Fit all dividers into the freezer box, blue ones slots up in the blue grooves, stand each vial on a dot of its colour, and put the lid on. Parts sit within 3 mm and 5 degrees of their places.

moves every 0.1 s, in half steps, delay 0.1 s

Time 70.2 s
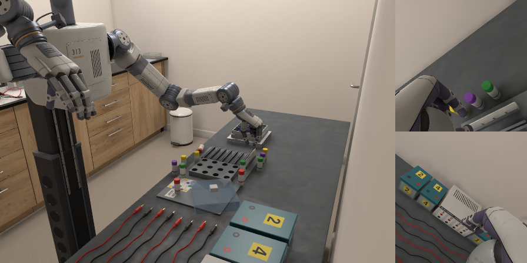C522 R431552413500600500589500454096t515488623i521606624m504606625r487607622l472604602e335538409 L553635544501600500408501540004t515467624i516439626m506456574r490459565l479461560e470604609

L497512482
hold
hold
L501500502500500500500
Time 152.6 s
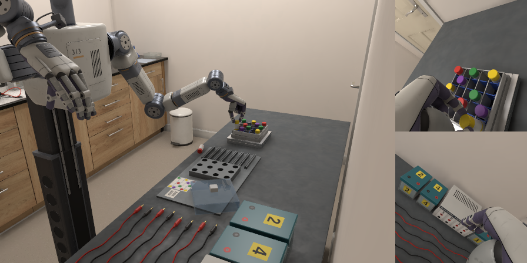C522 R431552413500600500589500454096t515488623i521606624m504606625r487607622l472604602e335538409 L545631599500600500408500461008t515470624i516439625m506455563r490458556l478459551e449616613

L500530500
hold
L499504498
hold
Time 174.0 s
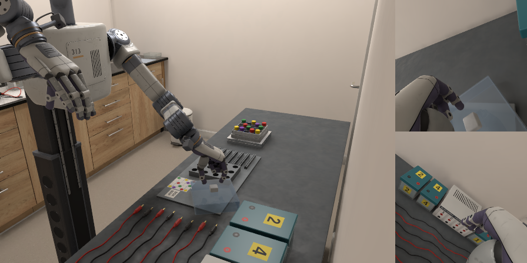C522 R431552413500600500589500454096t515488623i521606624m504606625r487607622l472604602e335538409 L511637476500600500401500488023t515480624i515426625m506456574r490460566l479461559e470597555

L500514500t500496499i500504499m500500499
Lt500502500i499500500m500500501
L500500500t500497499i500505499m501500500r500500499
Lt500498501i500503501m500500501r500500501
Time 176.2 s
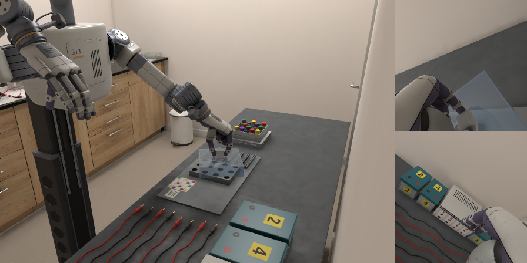C522 R431552413500600500589500454096t515488623i521606624m504606625r487607622l472604602e335538409 L519618495500600500400500501011t515472624i515436625m507456565r490459558l479459552e481595574

L545500616500514500500
L545500616500514500500e505488621
L547500616500514500500r499499499e500480620
L546500614500514500500e495474618
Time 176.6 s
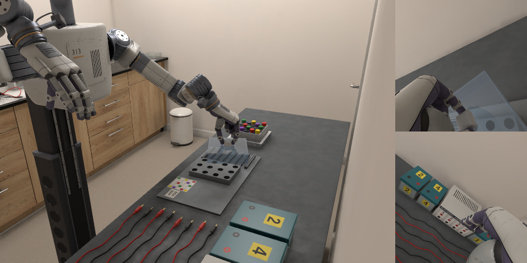C522 R431552413500600500589500454096t515488623i521606624m504606625r487607622l472604602e335538409 L527618517500600500401500510011t515472624i515436625m507455563r490459557l478458551e482595596

L547498616500514500500
L546500614500514500500
L547500616500514500500
L546500614500514500500
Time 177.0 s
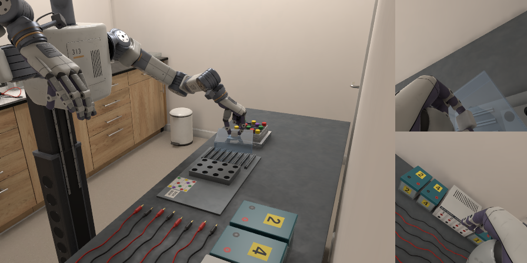C522 R431552413500600500589500454096t515488623i521606624m504606625r487607622l472604602e335538409 L536618539500600500402500520011t515472624i515436625m507455563r490458556l478458551e480590618

L546498614500514500500
L546498614500514500500
L547500616500514500500
L545500616500514500500
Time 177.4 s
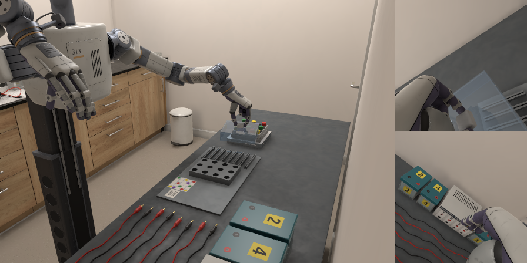C522 R431552413500600500589500454096t515488623i521606624m504606625r487607622l472604602e335538409 L545618560500600500404500529011t515472624i515436625m507455563r490458556l478458551e475582636

L545500618500514500500
L547498616500514500500
L547500616500514500500
L546506612500514500500
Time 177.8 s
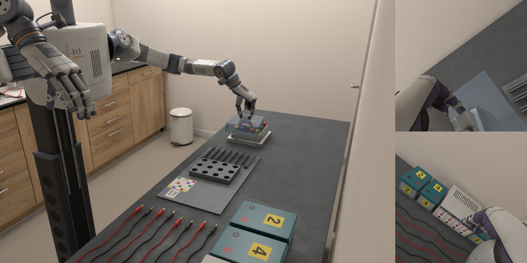C522 R431552413500600500589500454096t515488623i521606624m504606625r487607622l472604602e335538409 L553618583500600500407500538011t515472624i515436625m507455563r490458556l478458551e470572648

L540516599500512500500
L533528580500510500500
L519534547
L508536521
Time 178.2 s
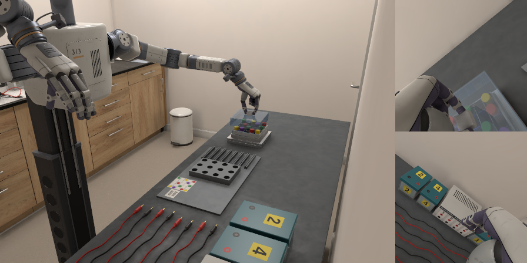C522 R431552413500600500589500454096t515488623i521606624m504606625r487607622l472604602e335538409 L561621602500600500411500545011t515472624i515436625m507455563r490458556l478458551e467567652

L499524502
L498510499
hold
hold
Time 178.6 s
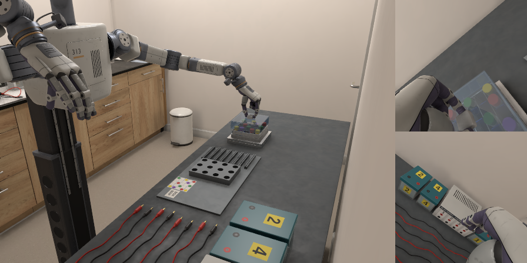C522 R431552413500600500589500454096t515488623i521606624m504606625r487607622l472604602e335538409 L562626604500600500411500546011t515472624i515436625m507455563r490458556l478458551e467569651

hold
L502502499501502498500
L504508499
L504512499501500498500
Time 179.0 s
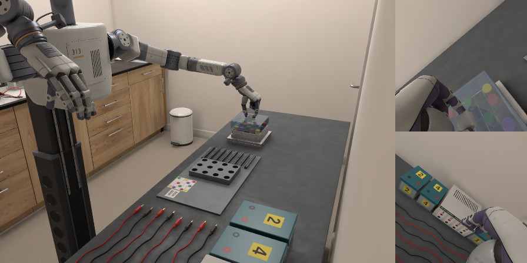C522 R431552413500600500589500454096t515488623i521606624m504606625r487607622l472604602e335538409 L562626604500600500411500546011t515472624i515436625m507455563r490458556l478458551e467569651

L502514499e500498500
L500514500
L500516500
L500512500
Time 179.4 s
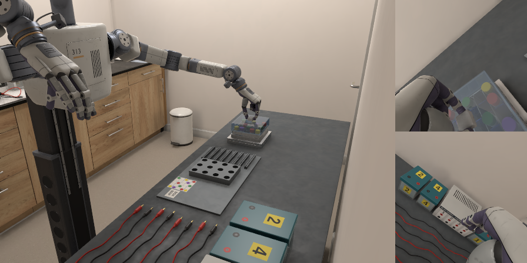C522 R431552413500600500589500454096t515488623i521606624m504606625r487607622l472604602e335538409 L562629604501600501411501546011t515472624i515436625m507455563r490458556l478458551e467569651

hold
hold
hold
L500514500
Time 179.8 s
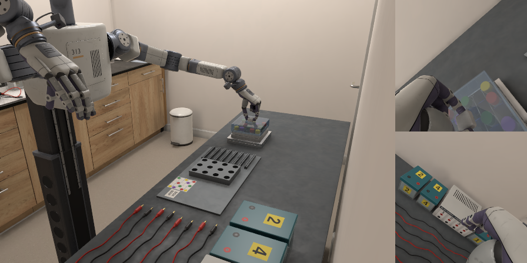C522 R431552413500600500589500454096t515488623i521606624m504606625r487607622l472604602e335538409 L562629604502600501411501546011t515472624i515436625m507455563r490458556l478458551e467570651

L498522501
L498532501
L500536500
L500544500
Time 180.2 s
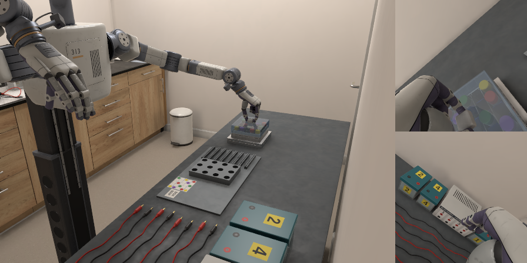C522 R431552413500600500589500454096t515488623i521606624m504606625r487607622l472604602e335538409 L562632604502600501411501546011t515472624i515436625m507455563r490458556l478458551e467571650

L501544502
L498540501
hold
L500540500501502502500
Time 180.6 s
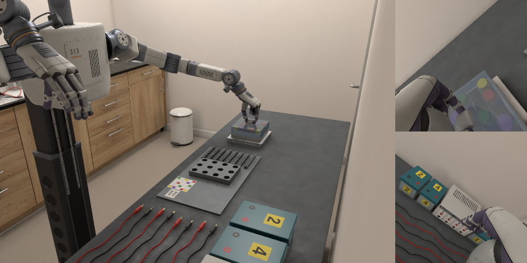C522 R430552412501600500589500454096t515488623i521606624m504606625r487607622l472604602e335538409 L562633604502600501411502546011t515471624i515436625m507455563r490458556l478458551e468572649

hold
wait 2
L500526500
L501514502t501490498i502510498r500499499
L501506502t500497499i500503499r500499500
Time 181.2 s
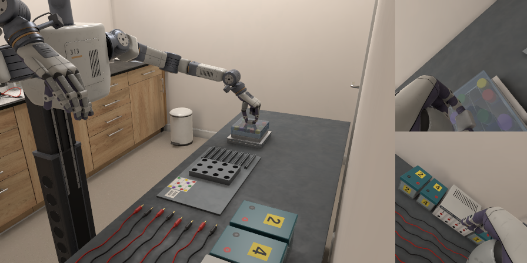C522 R430552412500600500589500454096t515488623i521606624m504606625r487607622l472604602e335538409 L562633604502600501412501547011t515472624i515436625m507455563r490458556l478458551e468572649

L500502500t500501500i500499500r500501500
L498500501t500503500i500496500r500501500
L498498501t500505500i500495500
L500496500t500508500i500491500m500501505r500500503l501502502
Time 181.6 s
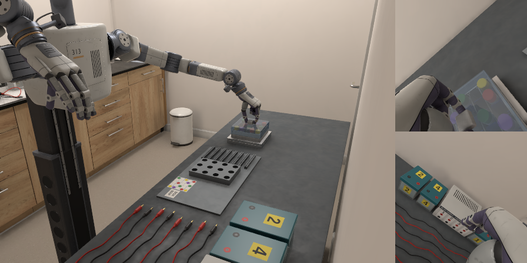C522 R431552413500600500589500454096t515488623i521606624m504606625r487607622l472604602e335538409 L562633604501600501412501547015t515474624i515433625m507455563r490458556l478458551e467571650

L500494500t500506500m500502507r500501504l501502505
L500484500t500503500i500496500m500502508r500501508l500501504
L500468500m500500506l500501503
L498440501m500499504l500500502
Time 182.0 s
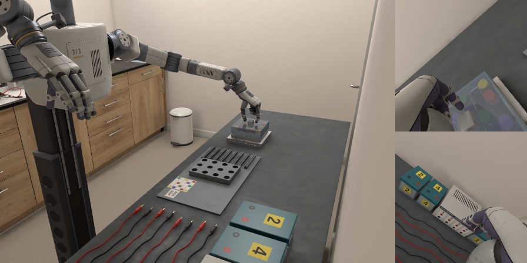C522 R431552413500600500589500454096t515488623i521606624m504606625r487607622l472604602e335538409 L562631604501600501412501547024t515480624i515426625m507458571r490460562l478460555e467571651

L491418498r500500502
L473412499m500500502r500500502l501500502
L455424496
L449448495l500500502
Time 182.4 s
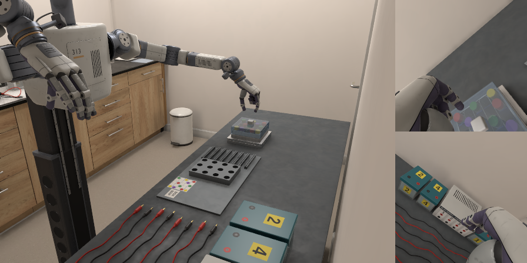C522 R431552413500600500589500454096t515488623i521606624m504606625r487607622l472604602e335538409 L559616604502600501412501547024t515480624i515426625m507457574r490460566l479461558e466564654

L457472495l500500502
L476490496
hold
hold
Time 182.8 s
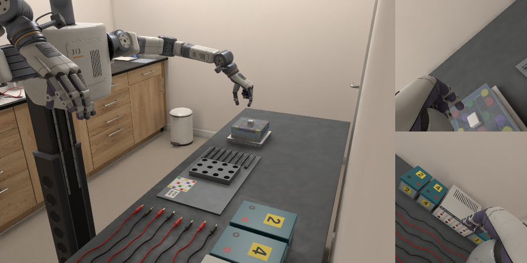C522 R431552413500600500589500454096t515488623i521606624m504606625r487607622l472604602e335538409 L552611603502600501412501547024t515480624i515426625m507457574r490460566l478461560e462553660

hold
hold
L498500501
hold
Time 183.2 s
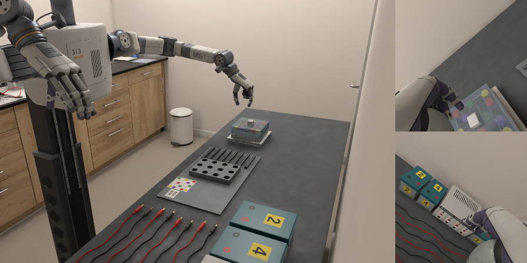C522 R431552413500600500589500454096t515488623i521606624m504606625r487607622l472604602e335538409 L552611603502600501412501547024t515480624i515426625m507457574r490460566l478461560e462553660

hold
hold
hold
hold
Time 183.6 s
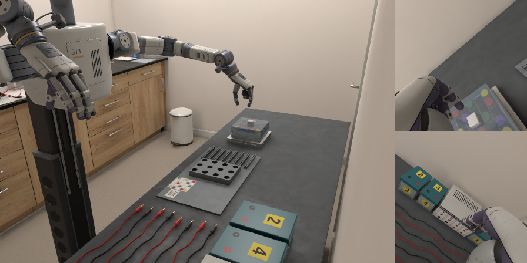C522 R431552413500600500589500454096t515488623i521606624m504606625r487607622l472604602e335538409 L552611603502600501412501547024t515480624i515426625m507457574r490460566l478461560e462553660

hold
hold
hold
hold
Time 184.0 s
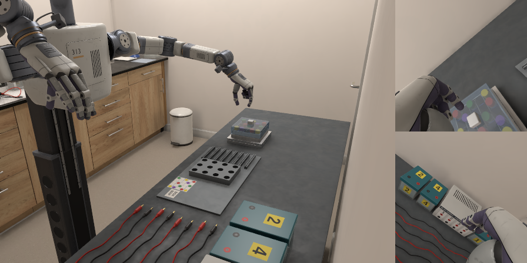C522 R431552413500600500589500454096t515488623i521606624m504606625r487607622l472604602e335538409 L552611603502600501412501547024t515480624i515426625m507457574r490460566l478461560e462553660

done
